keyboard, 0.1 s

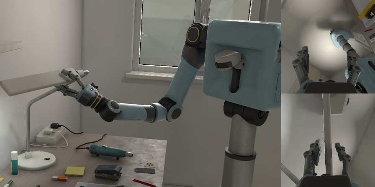R -288 271 1369, -83 -55 -6, 54 -79 -28, 46. L 431 127 966, 0 100 0, -63 0 78, 104. Camera 703, 1 23 97, 100 -5 0

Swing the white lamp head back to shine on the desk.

R> x33
